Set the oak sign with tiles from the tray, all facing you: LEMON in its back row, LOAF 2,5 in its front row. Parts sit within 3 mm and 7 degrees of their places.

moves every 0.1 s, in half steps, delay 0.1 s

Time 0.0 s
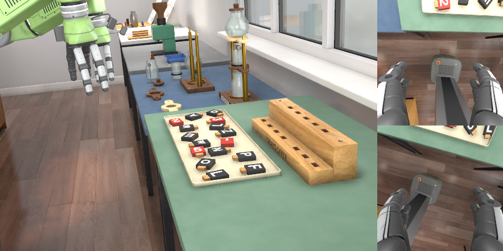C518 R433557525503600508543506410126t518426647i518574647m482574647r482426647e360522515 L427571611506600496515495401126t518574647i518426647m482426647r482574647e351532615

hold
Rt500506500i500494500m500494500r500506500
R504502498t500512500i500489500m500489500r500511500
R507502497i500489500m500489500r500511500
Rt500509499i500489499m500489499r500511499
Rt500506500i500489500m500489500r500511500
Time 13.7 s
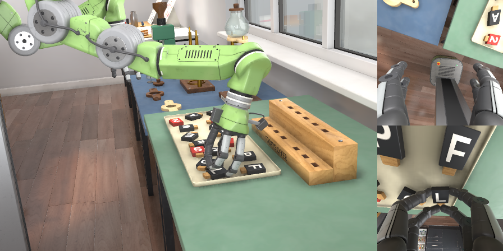C518 R505611508465593487533500405031t518478646i518524646m482507641r482494641e453539533 L437581653507600498545495411126t518574647i518426647m482426647r482574647e363542633

R497450501t500508498i500488497m500504502r500495502
R497454501t500506498i500489497m500506502r500494502
R497476501t500507498m500504502r500496502
Rm500503501r500497501
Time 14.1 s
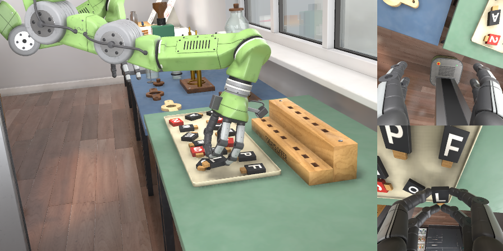C518 R505603508465593487533499405031t518477647i518524646m482509643r482491643e452536533 L437580653507600498545495411126t518574647i518426647m482426647r482574647e363542633

Ri500490498
hold
R504492509504500490500
R514482523507502474500
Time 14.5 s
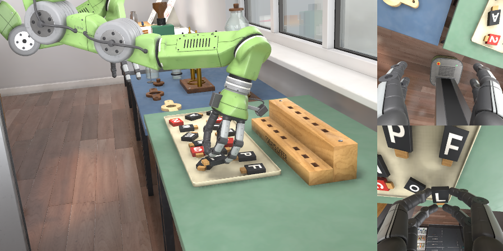C518 R505602508465593488533500405032t518477647i518525647m482512644r482488644e451536533 L437581653507600498545495411126t518574647i518426647m482426647r482574647e363542633

R526474541511506457500
R542468560514508440500
R554466572517508433500t500509498i500487497m500498500r500502500
R559468578519508434500i500485496m500497499r500504499
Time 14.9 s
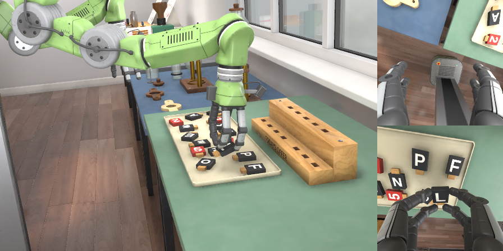C518 R513597517494600496529497404032t518477647i518525647m482512644r482488644e441540536 L437580653507600498545495411126t518574647i518426647m482426647r482574647e363542633

R562472582518508435500t500511497i500483495m500495498r500505498
R563472580515508439500t500513496i500481494m500494498r500506498
R563470580515506443500t500514495i500480493m500494497r500506497
R563468583516506446500t500515495i500479493m500495498r500505498
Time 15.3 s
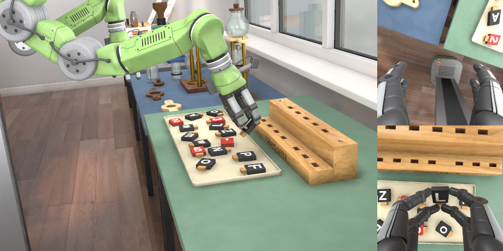C518 R530589537546588507521497402031t518477647i518524647m482507642r482493642e424548542 L437581653507600498545495411126t518574647i518426647m482426647r482574647e363542633

R562470585513506446500
R563470583512504448500t500514495
R564474581511502450500
R567480581511502450500
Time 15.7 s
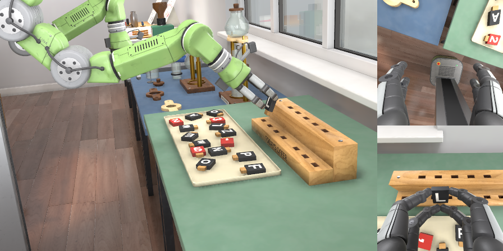C518 R545582555576564512516499401031t518477647i518524647m482506642r482494642e421553544 L437581653507600498545495411126t518574647i518426647m482426647r482574647e363542633

R556492569510500459500
R538504548505500470500
R522510526503500481500
R508506510
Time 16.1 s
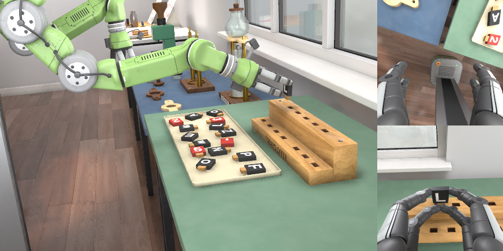C518 R556580567590542514516500401031t518478647i518524647m482506642r482494642e423555546 L437581653507600498545495411126t518574647i518426647m482426647r482574647e363542633

Rt500512496i500482494m500499500r500501500
Rt500508498i500488497m500504502r500496502
Rt500507498i500489497m500506502r500494502
R497502501501500498500
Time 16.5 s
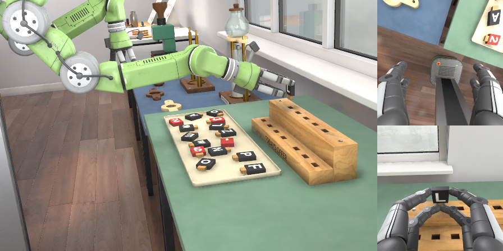C518 R557581569591539515516500401031t518477647i518524647m482507643r482493643e424555546 L437580653507600498545495411126t518574647i518426647m482426647r482574647e363542633

R497508501502502497500
R497514501
R497518501499502497500
R497520501
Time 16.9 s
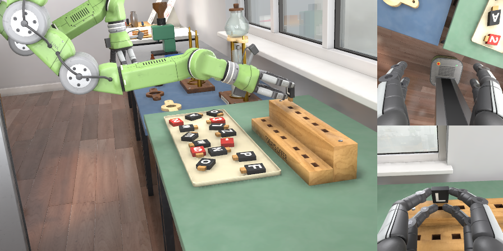C518 R557583569592537514515501401031t518477647i518524647m482512644r482488644e423556546 L437581653507600498545495411126t518574647i518426647m482426647r482574647e363542633

R497518501
R498514499
R498510499
R498506499
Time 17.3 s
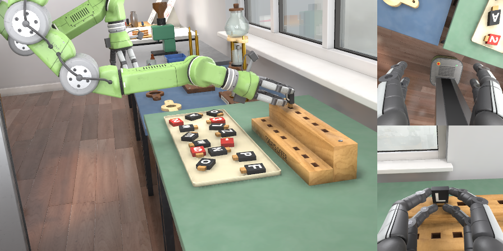C518 R557587569592536514514501401031t518477647i518524647m482512644r482488644e423557546 L437581653507600498545495411126t518574647i518426647m482426647r482574647e363542633

hold
hold
hold
R498502499
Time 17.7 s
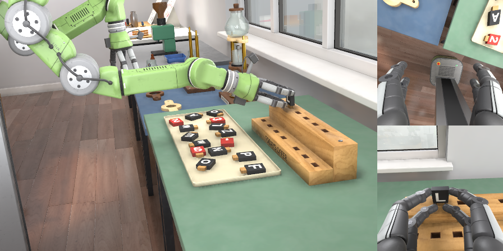C518 R557588569592536514514500401031t518477647i518524647m482512644r482488644e423557546 L437581653507600498545495411126t518574647i518426647m482426647r482574647e363542633

R498506499t500505498i500492498
Rt500502499i500497499
Rt500499500i500501500
Rt500499500i500501500m500502500r500498500
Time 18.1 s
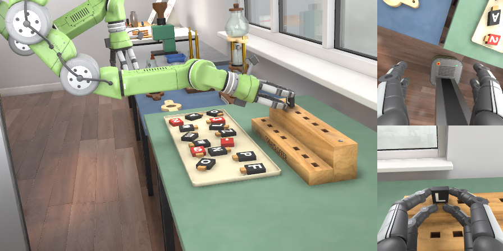C518 R557589569592536514514500401033t518476647i518525647m482512644r482488644e424557546 L437581653507600498545495411126t518574647i518426647m482426647r482574647e363542633

Rt500498500i500502500m500503500r500497500
Rt500498500i500502500m500504500r500496500
Rt500496500i500504500m500504500r500496500
Rt500498500i500502500m500507501r500493501
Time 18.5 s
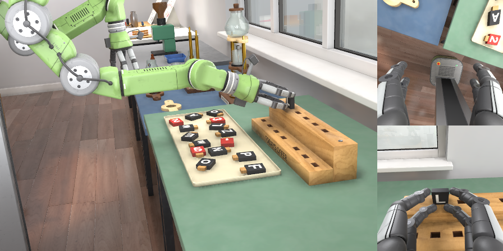C518 R557589569592536514514500401038t518473647i518528647m482516644r482484644e424557546 L437581653507600498545495411126t518574647i518426647m482426647r482574647e363542633

Rt500500499i500500499m500508502r500492502
Rt500501500i500498500m500508502r500492502
Rt500501500i500498500
R491490499m500504501r500496501
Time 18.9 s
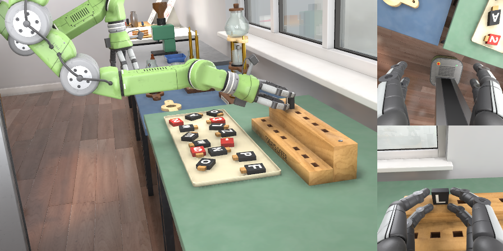C518 R557589569592536514514500401039t518473647i518528647m482523646r482476646e424557546 L437581653507600498545495411126t518574647i518426647m482426647r482574647e363542633

R485482498499498502500
R481482497493494503500
R479486499485486505500
R474492500475474506500
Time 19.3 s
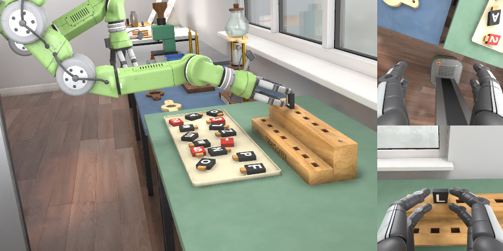C518 R554586569591539515518497402038t518473647i518527647m482526647r482474646e421557546 L437581653507600498545495411126t518574647i518426647m482426647r482574647e363542633

R468490498468466506500t500499500i500501500m500502500r500498500
R461490499462458504500
R457492501460452500500
R454494502460448496500
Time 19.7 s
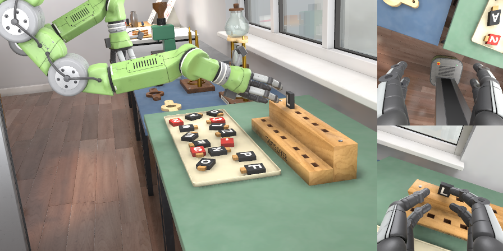C518 R546584569583547528544474414039t518472647i518527647m482528647r482472647e417556544 L437581653507600498545495411126t518574647i518426647m482426647r482574647e363542633

R454496502459444493500
R453500503459442490500
R453502503459442486500
R452502500461442480500
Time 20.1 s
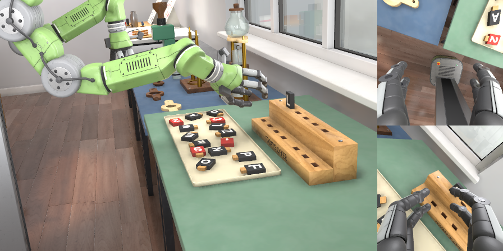C518 R536584570571554545570449451039t518472647i518527647m482528647r482472647e414556543 L437581653507600498545495411126t518574647i518426647m482426647r482574647e363542633

R452504500460440477500
R451506502460440474500
R453508503462440471500
R453508503463442469500
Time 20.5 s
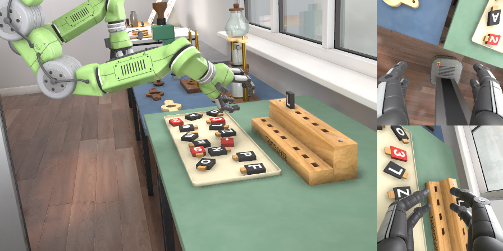C518 R525585571558557557569428502039t518472647i518527647m482528647r482472647e412557543 L437581653507600498545495411126t518574647i518426647m482426647r482574647e363542633

R453508503462442466500
R453508503462442466500
R455508504463442465500
R456508505463442462500
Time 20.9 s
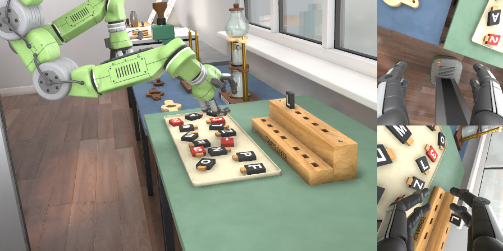C518 R513587572545562564531422554039t518472647i518527647m482528647r482472647e409558543 L437581653507600498545495411126t518574647i518426647m482426647r482574647e363542633

R456508505463442462500
R455510504463442462500
R457512504464442463500
R459510505464442463500
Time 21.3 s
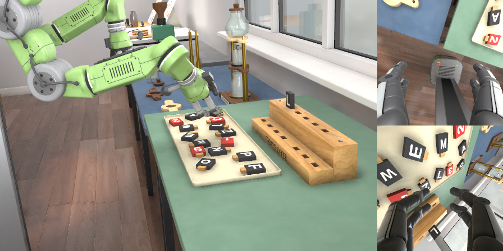C518 R503590573536568563481439577039t518472647i518527647m482528647r482472647e405559544 L437581653507600498545495411126t518574647i518426647m482426647r482574647e363542633

R458512506464442463500
R458514506464442463500
R461514506465442466500
R463516505465442466500
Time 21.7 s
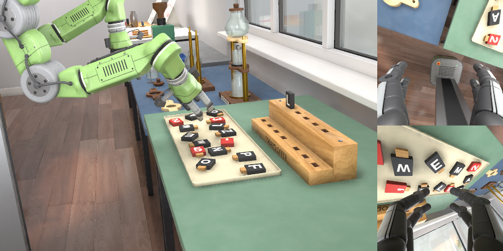C518 R495593574530575559439468572039t518472647i518527647m482528647r482472647e402559544 L437581653507600498545495411126t518574647i518426647m482426647r482574647e363542633

R466518505468444468500
R473516504476454475500
R483512504482470484500
R492506502491484492500
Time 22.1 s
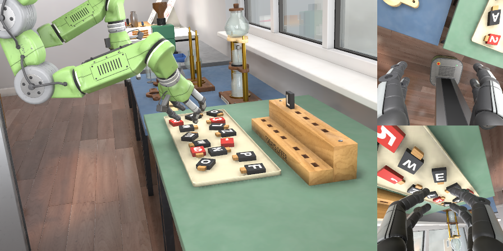C518 R489597575526581553412497548039t518472647i518527647m482528647r482472647e397559544 L437581653507600498545495411126t518574647i518426647m482426647r482574647e363542633

hold
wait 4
R500500500
hold
hold
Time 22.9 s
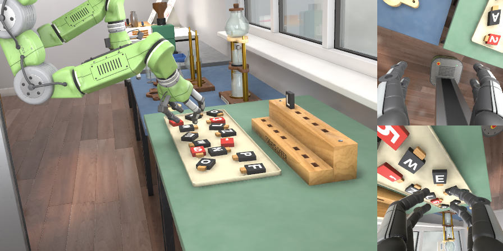C518 R489597575525582552410500544039t518472647i518527647m482528647r482472647e397560544 L437581653507600498545495411126t518574647i518426647m482426647r482574647e363542633

hold
R498524499
R498548499500502500500
R498546499
R498534499
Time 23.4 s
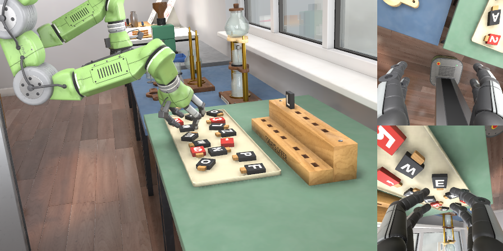C518 R489603575525582552410500544039t518472647i518527647m482528647r482472647e396560544 L437581653507600498545495411126t518574647i518426647m482426647r482574647e363542633

R498524499
R498518499
R497514501
R497508501
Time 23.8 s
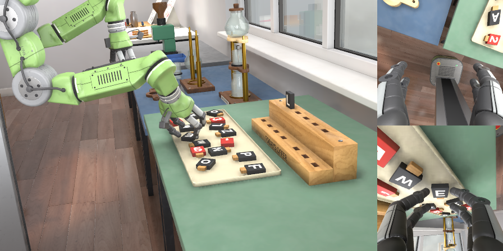C518 R489609575525582552410500544039t518472647i518527647m482528647r482472647e396561544 L437581653507600498545495411126t518574647i518426647m482426647r482574647e363542633

R498504499
hold
Ri500501500
Rt500504500i500497500m500497500r500503500
Rt500506500i500495500m500492500r500508500
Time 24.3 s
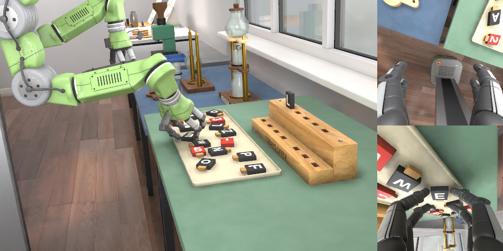C518 R488610575525582552410500545039t518472647i518527647m482528647r482472647e396561544 L437581653507600498545495411126t518574647i518426647m482426647r482574647e363542633

Rm500490500r500510500
Rt500506500i500495500m500495500r500505500
Rt500501500i500500499m500495500r500505500
Rt500506498i500492498m500495498r500505498
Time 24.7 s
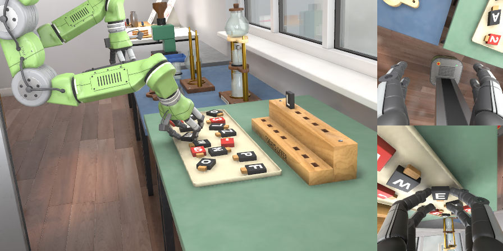C518 R488610575525582552410500545033t518477647i518526647m482520647r482480647e396561544 L437580653507600498545495411126t518574647i518426647m482426647r482574647e363542633

Rt500510496i500485495m500488495r500512495
Rt500514494i500479493m500484493r500516493
R500500500t500513495m500488495r500512495
R500492500t500514496i500479494
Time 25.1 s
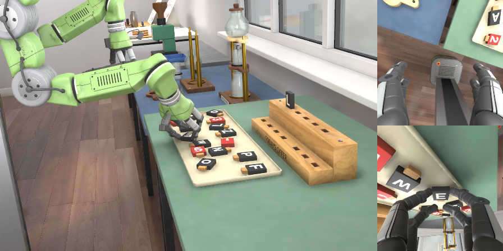C518 R488610575525582552410500545031t518479646i518525646m482507642r482493642e396561544 L437581653507600498545495411126t518574647i518426647m482426647r482574647e363542633

R500480500t500511496i500482495m500499500r500501500
R498460499t500507498i500487497m500504502r500496502
R497450501t500506498i500490498m500506503r500494503
R499464502t500507498
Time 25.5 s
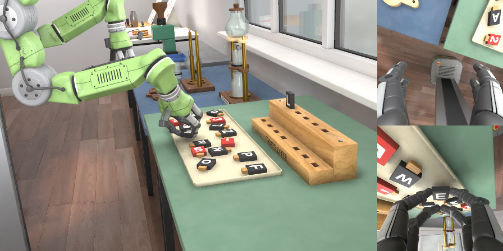C518 R488606575525582551410500545031t518478647i518525646m482507642r482493642e396560544 L437581653507600498545495411126t518574647i518426647m482426647r482574647e363542633

hold
R500498500
hold
R501498498502502501500
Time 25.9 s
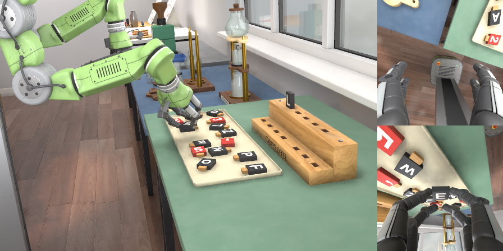C518 R488601575526582551410500544032t518478647i518525647m482512644r482488644e396560544 L437580653507600498545495411126t518574647i518426647m482426647r482574647e363542633

R508490495507516507500
R520482491513532513500
R537476483519548522500e525506502 Le500498500
R550470477525562528500i500488497m500499499r500501499e535504501
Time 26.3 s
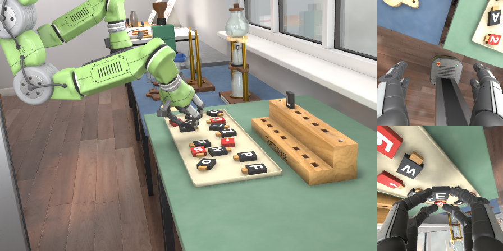C518 R492598574528580553420490559032t518478647i518525647m482512644r482488644e399560544 L437580653507600498545495411126t518574647i518426647m482426647r482574647e363542633

R555470473530566531500t500509498i500486497m500497499r500503499e536500499
R558470473530568531500t500510497i500484496m500495498r500505498e537496498
R558472473530568531500t500512496i500483495m500494498r500506498e537496498
R557472474531566529500t500513496i500481494m500494498r500506498e537498495
